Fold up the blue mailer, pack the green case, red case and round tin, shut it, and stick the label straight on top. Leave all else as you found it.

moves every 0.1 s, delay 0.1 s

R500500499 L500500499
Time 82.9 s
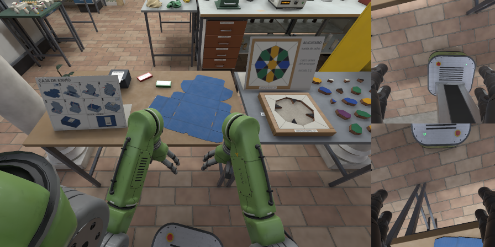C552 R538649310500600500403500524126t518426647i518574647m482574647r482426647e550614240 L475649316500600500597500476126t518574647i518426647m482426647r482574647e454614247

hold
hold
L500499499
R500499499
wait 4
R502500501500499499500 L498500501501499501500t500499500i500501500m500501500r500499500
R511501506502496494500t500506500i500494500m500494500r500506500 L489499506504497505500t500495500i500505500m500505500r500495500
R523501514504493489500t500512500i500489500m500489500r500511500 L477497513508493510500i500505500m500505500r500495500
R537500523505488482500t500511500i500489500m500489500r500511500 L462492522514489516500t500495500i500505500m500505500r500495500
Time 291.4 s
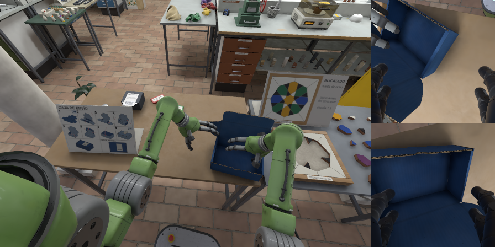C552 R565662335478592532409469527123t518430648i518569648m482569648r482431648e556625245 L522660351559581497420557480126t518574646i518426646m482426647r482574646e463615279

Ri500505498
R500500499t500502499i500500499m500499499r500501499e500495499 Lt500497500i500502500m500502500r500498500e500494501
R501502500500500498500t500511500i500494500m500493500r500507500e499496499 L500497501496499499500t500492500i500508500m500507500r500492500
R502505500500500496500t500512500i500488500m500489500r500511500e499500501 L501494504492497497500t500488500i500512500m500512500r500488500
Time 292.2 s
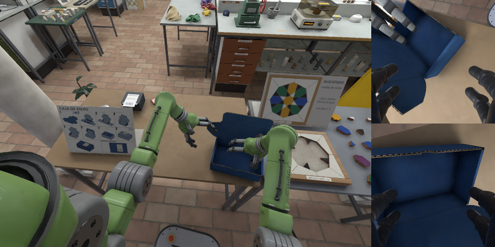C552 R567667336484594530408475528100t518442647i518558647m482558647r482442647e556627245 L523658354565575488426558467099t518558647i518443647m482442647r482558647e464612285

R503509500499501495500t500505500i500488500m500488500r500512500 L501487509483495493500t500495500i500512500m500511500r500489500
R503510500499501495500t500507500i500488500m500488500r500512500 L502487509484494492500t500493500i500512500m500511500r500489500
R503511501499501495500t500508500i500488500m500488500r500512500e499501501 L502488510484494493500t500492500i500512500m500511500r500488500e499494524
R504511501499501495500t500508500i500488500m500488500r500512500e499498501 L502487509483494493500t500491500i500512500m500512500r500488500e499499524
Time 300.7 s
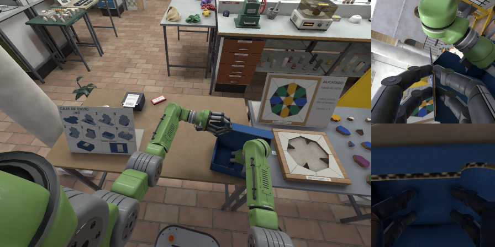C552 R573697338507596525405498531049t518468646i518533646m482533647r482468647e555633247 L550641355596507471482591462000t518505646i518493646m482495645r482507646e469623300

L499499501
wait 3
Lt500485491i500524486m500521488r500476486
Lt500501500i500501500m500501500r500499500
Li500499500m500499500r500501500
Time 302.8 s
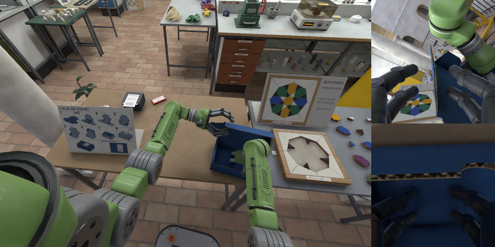C552 R573697338507596525405499531049t518468646i518532646m482533647r482468647e555632247 L550640355595507471481588458044t518530647i518470646m482470646r482530647e469622301

L496499502496499501500
L489498504495499502500
L481499506
Rt502496502 L472499509
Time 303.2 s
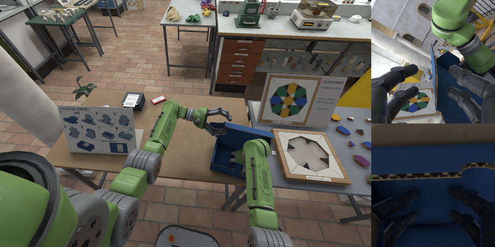C552 R573697338507596525405499531048t518468647i518532646m482533647r482468647e555632247 L545640357596507471479586453044t518530647i518470646m482470646r482530647e467622301

L464499512498500501500
L462501516494497504500
Rt501496501 L465504521490492509500
L471507526486487514500
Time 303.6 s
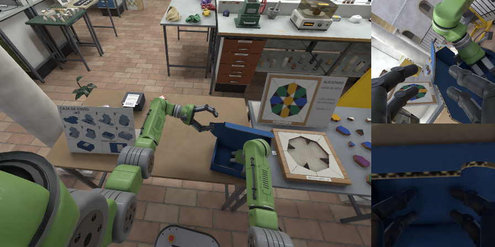C552 R574697338507596525405499531049t519468647i518532646m482533647r482468647e555632246 L530641364596511476477580445044t518530647i518470646m482470646r482530647e461620304

L479509529483483519500
Rt501497501 L485513531481480521500
L491516532481478520500
L499521532482476517500
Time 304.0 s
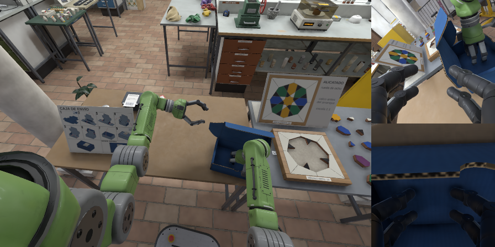C552 R574697338507596525405499531049t519467646i518532646m482533647r482468647e555632247 L522647378594534496476556420044t518530647i518470646m482470646r482530647e459618304

L510527532482474513500
L523528528484475510500
L535522523487478507500
Rt501498501 L543514518490484504500
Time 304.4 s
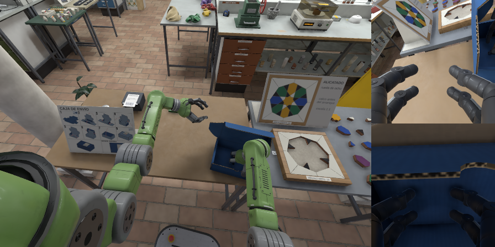C552 R574697338507596525405499531049t519467646i518532646m482533647r482468647e555633246 L528657389587548514496534406044t518530647i518470646m482470646r482530647e462618305

L546508513493490501500
L537502507496494500500
L519500502
Rt501497502 L506500499
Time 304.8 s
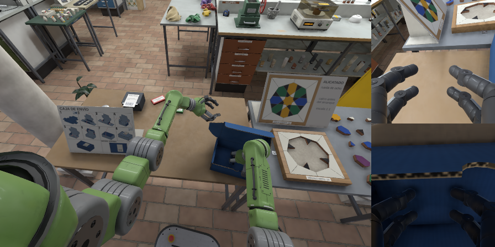C552 R573697338507597525405498531049t519468646i518533646m482533647r482468647e555632246 L543659394583551520508525404044t518530647i518470646m482470646r482530647e471615308

hold
hold
hold
hold
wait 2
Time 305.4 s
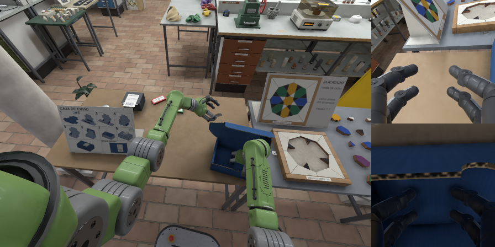C552 R573697338507596525405499531049t518468646i518533646m482533647r482468647e555632246 L544660394583551521508525404044t518530647i518470646m482470646r482530647e471615308

L490500482499502499500
L481500464497504498500
L480501456495507496500
L485501459493510494500
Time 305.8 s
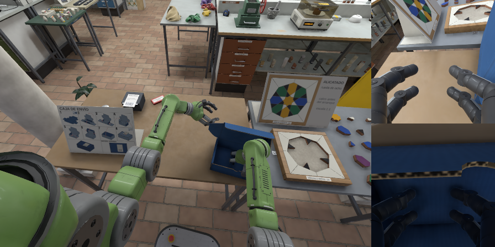C552 R573697338507596525405499531049t518468647i518533646m482533647r482468647e555632247 L537660383586550515504522402044t518530647i518470646m482470646r482530647e467620299

L493505464491512493500
L499507470490513493500
L505507476491514493500
L509506480492514493500
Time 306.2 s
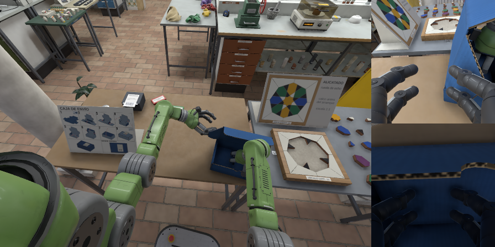C552 R574697338507596525405499531049t518468647i518533646m482533647r482468647e555633247 L536661371590543496491510401043t518530647i518470646m482470646r482528647e465621298

L512503485493512494500r500503500
L514502488494510496500
L518499490496509498500t501506502r500501500
L521498491497507500500t501508502
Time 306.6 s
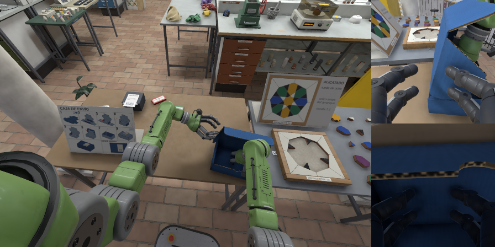C552 R574697338507597525405499531049t519467647i518533646m482533647r482468647e555632246 L540662364591534478475502403038t518524645i518470646m482470646r482530647e467618305

L522496494499504501500t501509502e511497507
Rt500499501 L521496495500502501500t501508502e509501501
L513497497
L506498499
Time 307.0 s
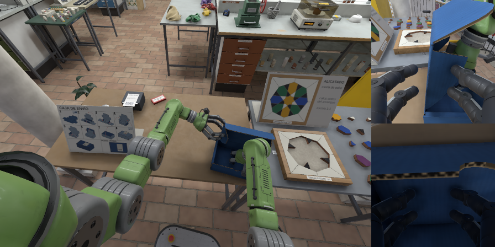C552 R573696338507597525405499531049t518468646i518532646m482533647r482468647e555632246 L548660362590534471469501405048t519534647i518470646m482470646r482530647e472615309

Lt500499500
hold
L502500500t500500499i500503500m500503500r500497500
Rt501498501 L506500499t500499499i500505500m500505500r500495500
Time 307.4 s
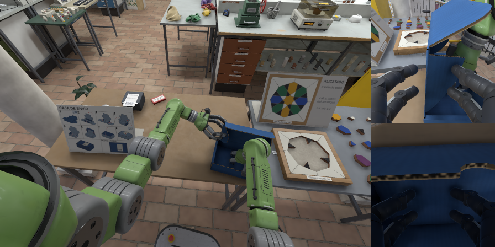C552 R574696338507597525405499531049t518468646i518532646m482533647r482468647e555632246 L548660362590534472470500405047t519534647i518471646m482470646r482530647e472615309

L510500498r500495500
Rt502498502 L513500498i500505500m500505500r500495500
L513500498i500505500m500505500r500495500
L512501499i500505500m500505500r500495500
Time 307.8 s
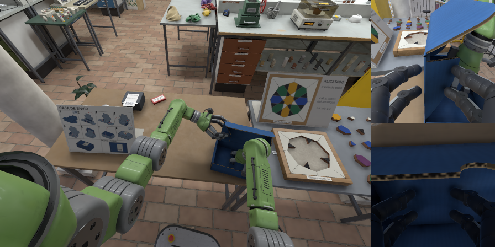C552 R574696338507596525405499531049t519468647i518532646m482533647r482468647e555632247 L552660361590534472470500405040t519533646i518477646m482477646r482524647e474615309

L510501500i500505500m500505500r500495500
Rt501498501 L509500500i500505500m500505500r500498500
L508499501i500505500m500505500r500501500
L507500501i500505500m500505500r500501500
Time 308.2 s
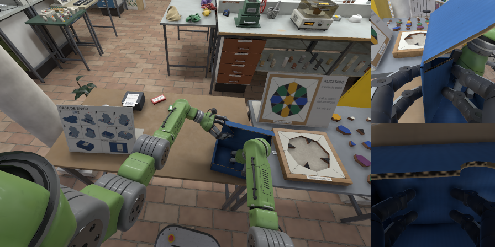C552 R574696338507596525405499531049t519468647i518532646m482533647r482468647e555632247 L555660361590534472470500405034t519533646i518482646m482482646r482521647e476614310

L506500502i500505500m500505500
L504500502i500505500m500505500
L503500502i500505500m500505500
L502500502i500505500m500505500r500499500
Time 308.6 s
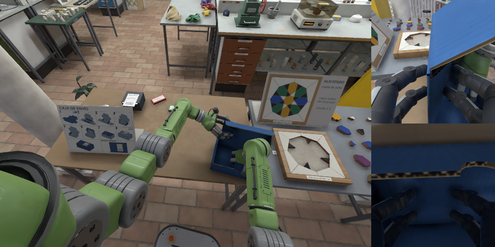C552 R573696338507596525405499531048t519468647i518532646m482533647r482468647e555632246 L557660362590534472470500405029t519533646i518488647m482487647r482523647e477613311

L502500502i500505500m500505500
Li500501500m500505500
Lt500497499i500504498m500504498r500494498
Rt500498501 Lt500493499i500508496m500508496r500489497
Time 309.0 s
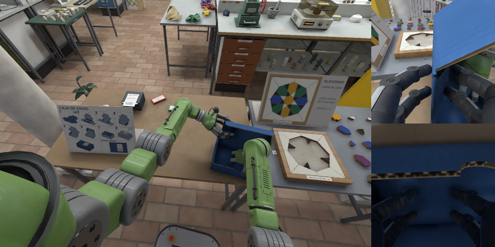C552 R573696338507596525405499531048t519468647i518532646m482533647r482468647e555632246 L557660363590534472470500405025t519532646i518491647m482491647r482524647e477613312

Lt500490498i500512494m500512493r500484495
Lm500511495
Lt500494499i500509497m500511496r500487496
Li500507498
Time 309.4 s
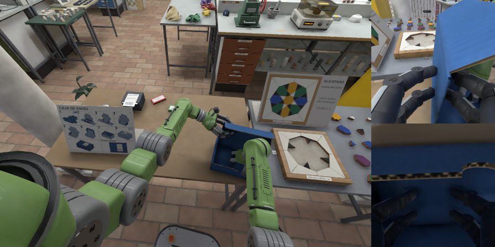C552 R573696338507597525405498531048t518468646i518532646m482533647r482468647e555632246 L557660363590534472470500405007t519523645i518499643m482497644r482517646e477613312

Rt501497501
Lr500488496
Lt500497499r500487496
Rt501497502
hold
L499500500
hold
L499500500m500509495
Li500507496
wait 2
Lt500491497i500514492m500516490r500479491
Rt502496502 L499500501t500484494i500523485m500525483r500470485
Li500523484m500526483r500469484
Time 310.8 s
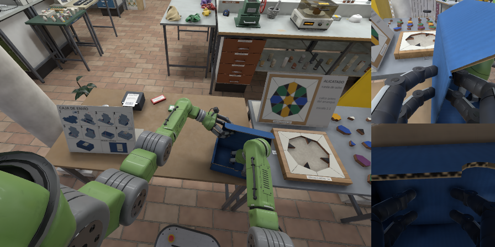C552 R573696338507597525405498531048t518468646i518532646m482533647r482468647e555632247 L557660363590534472470500405005t519522645i518500643m482498644r482517646e477613312

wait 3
Rt501496501
hold
hold
L500500505t500492498i500512493m500513493r500484494
Rt500496502 L501499508t500501500i500501500m500501500r500499500
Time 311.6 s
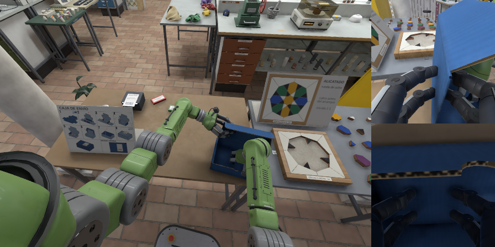C552 R573696338507596526405498531048t519468646i518532646m482533647r482468647e555632247 L557660363590534472470500405004t519521644i518501643m482498644r482517646e477612312

L500499505i500499500m500499500r500501500
L498500500t500502500i500499500m500498500
L497500497t500502500i500499499m500497500r500500499
L496500497t500503500i500498499m500497500r500501499
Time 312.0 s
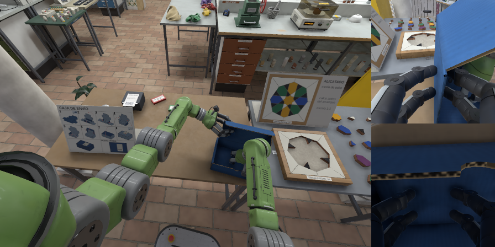C552 R573696338507597525405499531049t518468647i518532646m482533647r482468647e555632246 L557660364590534472470500405009t519523645i518498644m482497644r482520647e477611314

L494500499t500507501i500489501m500489501r500504500
L490500500t500508501i500479501m500483501r500504500
L484500501t499508502i500479502m500483502r500504500
L478500501t499506501i500487501
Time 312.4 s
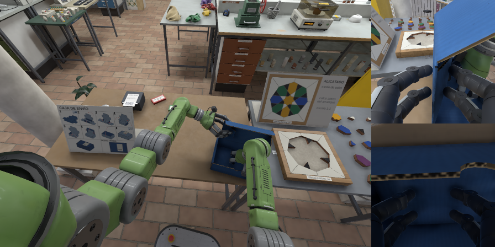C552 R573696338507597525405498531049t518468647i518532646m482533647r482468647e555632247 L554660364590534472470501405027t519530646i518488645m482487645r482524647e475612313

Rt501497501 L473500503t500497500i500507500m500507499r500495499
L469500504t500491498i500509498m500507497r500490497
L463500504t500490498i500509497m500508497r500489497
L462500502t500493499i500505498m500504498r500491498
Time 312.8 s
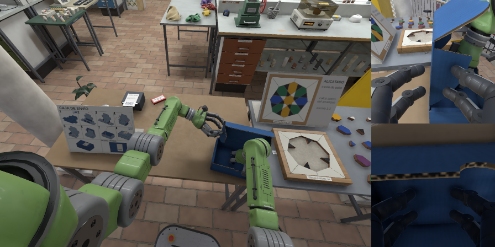C552 R573696338507597525405498531049t518468646i518532646m482533647r482468647e555632246 L541660366590534472470501405029t518529646i518484645m482485644r482519645e468613312

L475500501t500499501i500491502m500490502r500507502
L491500500t500500502m500489503r500510503
L500500499t500500501
Li500496501
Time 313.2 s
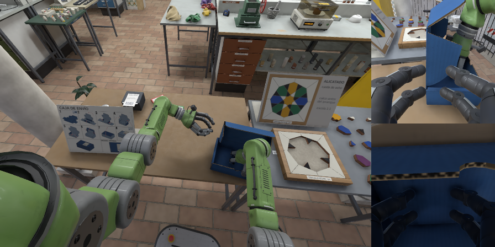C552 R574696338507596525405499531049t518467646i518532646m482533647r482468647e555632246 L532660366590534472470501405032t518526646i518478646m482478646r482523646e465613312

Rt501498502
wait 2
L501500500
L502500500
hold
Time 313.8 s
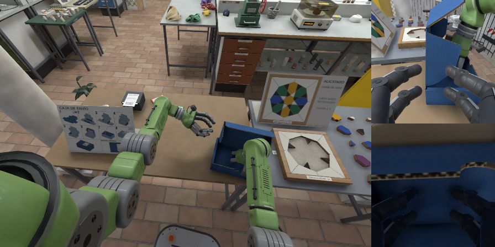C552 R573696338507597525405499531049t518468647i518532646m482533647r482468647e555632246 L532660366590534472470500405033t518525646i518476646m482476647r482525647e465613312

hold
hold
R499510496 L494499502508503503500t500506500i500494500m500494500r500506500
R499508496500500501500 L486499504516506507500t500511500i500488500m500488500r500512500
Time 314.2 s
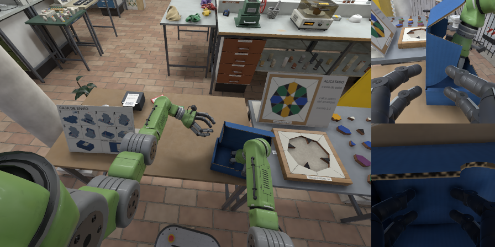C552 R573696338507597525405499531049t518468647i518532646m482533647r482468647e555632246 L532660367589537472468504405036t518526646i518475647m482474647r482526647e465613312

R499507496500500500500 L480498506523509510500t500516500i500484500m500484500r500516500
R499506496500500500500 L476499506527511511500t500517500i500482500m500482500r500518500
R499505496 L475498507530512512500t500518500i500481500m500481500r500518500
Rt501498500 L475500507529513514500t500517500i500481500m500481500r500518500
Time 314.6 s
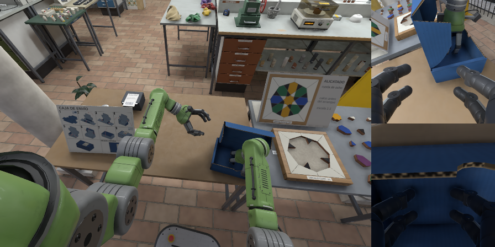C552 R573696337509597525405501531048t518467647i518532646m482533647r482468647e554632246 L521660370578559478453532418077t518547647i518454647m482454647r482546647e463614307

L476502508527514516500t500517500i500481500m500482500r500518500
Ri500501501 L478505509524516518500t500512500i500484499m500484499r500516499
L480508510521517521500t500510500
L481511511519518524500t500505500i500496500
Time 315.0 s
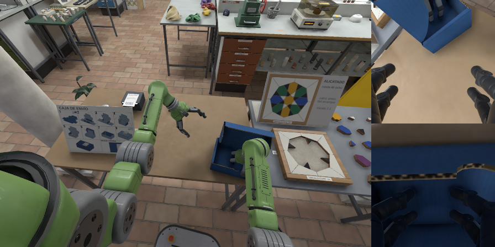C552 R573696338508596525405500531049t519467647i518532646m482533647r482468647e554632246 L511663374556582489427543446115t518565647i518434646m482434647r482566647e464615305

Ri500502501 L481513512518518525500t500503500r500502500
L482513511517518525500
L482513510517518526500
Rt500499500 L483513510517517525500
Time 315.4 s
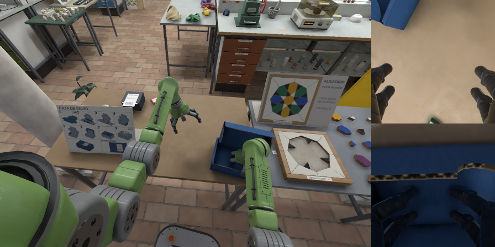C552 R573696337508597525405500531049t519467647i518532647m482533647r482468647e554632246 L502669380522598502405522478119t518568647i518433647m482432646r482568646e469617304

L485512509515514521500t500499500
L488509506512512517500
Ri500503500 L494505503507507510500
L498503500503502504500
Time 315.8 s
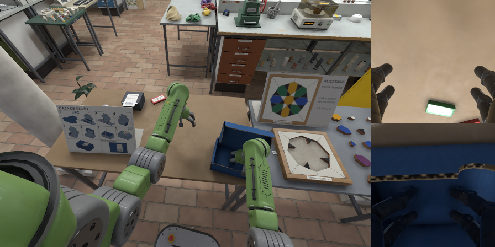C552 R573696337507596525405499531049t519467647i518532647m482533647r482468647e554632246 L496672384501599516400501497118t518567647i518433647m482432646r482568646e471621301

Rt500499500 L500501499
L501500499
hold
Ri500502501
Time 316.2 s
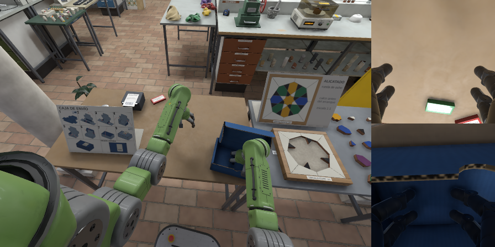C552 R573696337508597525405499531049t518467646i518533646m482533647r482468647e554632246 L496673384500598518400500497118t518567647i518433647m482432646r482568646e472622300

hold
Rt500499501 B501502499
B502503499
B502503498
Ri500503501 B502503498
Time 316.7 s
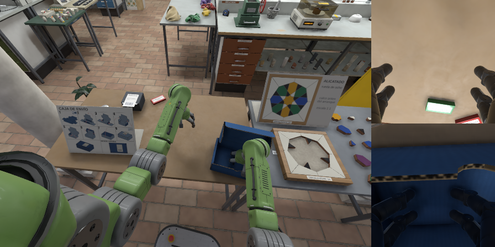C552 R573696337508597525405500531049t518467647i518532646m482533647r482468647e554632246 L496673384500598518400500497118t518567647i518433647m482432646r482568646e472622301

B503504498
Rt500501500 B504504498
B504505498
Rt500502500 B504506498
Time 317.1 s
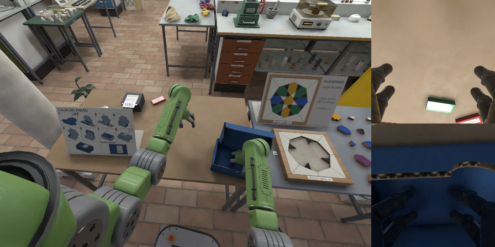C552 R573696337508597525405500531050t518466647i518532646m482533647r482468647e554632246 L496673384499598518400500497118t518567647i518433647m482432646r482568646e472622301

Rt500502500i500504502 B504506497
B504506497
Rt500503500i500505502 B505507497
R499505498 B505507497
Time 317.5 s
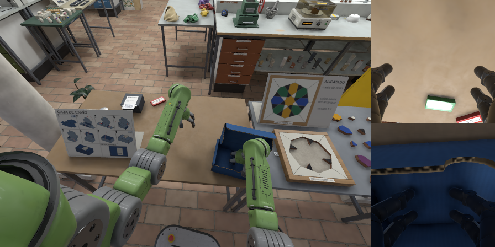C552 R573696337507597525405499531048t518467647i518531647m482533647r482468647e554632246 L496673384500598518400500497118t518567647i518433647m482432646r482568646e472622301

B506508496
Ri500507501 B506508496
B506508496
B506508496
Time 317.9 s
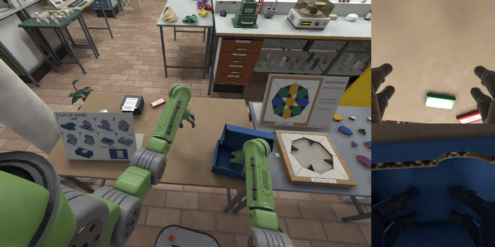C552 R573696337507597525405499531048t518468647i518531646m482533647r482468647e554632246 L496673384500598518400500497118t518567647i518433647m482432646r482568646e472622301

Ri500507501 B506509496
Ri500507501 B506509496
B506509496
B507509495
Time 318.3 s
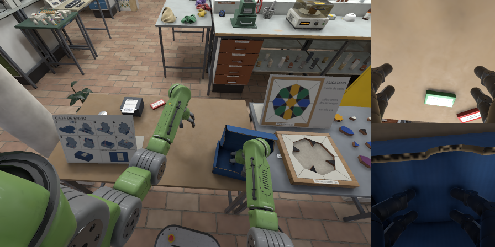C552 R573696337508597525405500531049t518468647i518533646m482533647r482468647e555632246 L496673384500598518400500497118t518567647i518433647m482432646r482568646e472622300

B507509495
B507509496
B506509496
Ri500505502 B506509496
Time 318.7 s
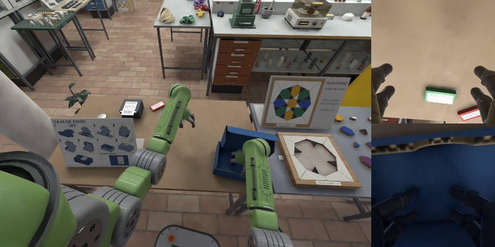C552 R573696337508597524405500531050t518468647i518534646m482533647r482468647e554632246 L496673384500598518400500497118t518567647i518433647m482432646r482568646e472622301

B506509496
Ri500504502 B506509496
B506509495
Rt500501500 B506509496
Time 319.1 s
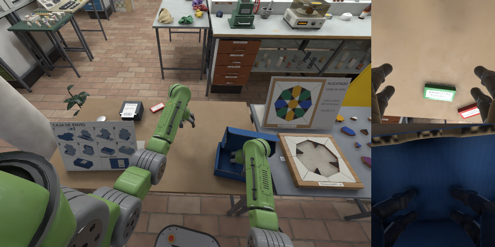C552 R573696337507597525405499531049t518468647i518532647m482533647r482468647e555632246 L496673384500598518400500497118t518567647i518433647m482432646r482568646e472622300

B506508496
Ri500506501 B506508496
B505507496
B505507497
